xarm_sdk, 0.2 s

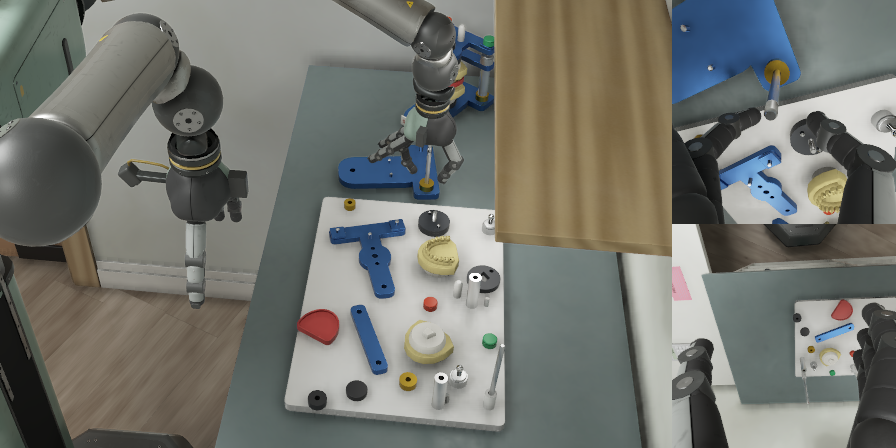R 350 -133 379, 0 0 -100, 0 100 0, 126, tips 0 -75 145, 23 74 147, 0 74 147, -23 74 147. L 637 385 86, 1 3 -100, 93 -37 0, 41, tips 0 30 145, 23 -102 129, 0 -28 146, -23 -102 130. Base. Camera 585 -939 1223, -6 72 -70, 100 9 0
right.set_servo_cartesian([350.2, -133.2, 378.7, -179.9, -0.1, 180.0])
right.set_gripper_position(850)
right.move_thumb(0.0, -75.3, 145.1)
right.move_index(23.0, 73.6, 146.7)
right.move_middle(0.0, 73.6, 146.7)
right.move_ring(-23.0, 73.6, 146.7)
left.set_servo_cartesian([636.7, 385.2, 85.6, 179.9, -1.7, 68.4])
left.set_gripper_position(273)
left.move_thumb(0.0, 29.9, 144.8)
left.move_index(23.0, -102.3, 129.5)
left.move_middle(0.0, -28.4, 146.4)
left.move_ring(-23.0, -102.3, 129.5)
base.move(0.0, 0.0, 0.0)

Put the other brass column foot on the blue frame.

right.set_servo_cartesian([350.6, -134.1, 378.6, -180.0, -0.1, 180.0])
left.set_servo_cartesian([634.6, 333.0, 99.5, 179.8, 0.0, 71.9])
left.set_gripper_position(274)
left.move_thumb(0.0, 30.2, 144.8)
left.move_index(23.0, -103.0, 128.8)
left.move_middle(0.0, -28.2, 146.5)
left.move_ring(-23.0, -103.0, 128.8)
